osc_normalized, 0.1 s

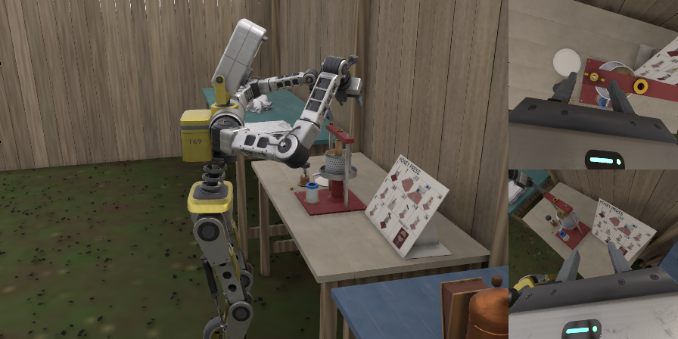R 477 -188 584, 38 65 -66, 87 -50 0, 52. L 499 439 385, 43 8 -90, 18 -98 -1, 59. Base. Camera 152 -1862 946, 0 94 -33, 100 -1 -3

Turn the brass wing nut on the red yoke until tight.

[0.000, 0.000, 0.000, 0.000, 0.000, 0.000, 0.05, 0.016, 0.008, 0.014, -0.013, 0.160, -0.040, -0.08, 0.000, 0.000, 0.000]
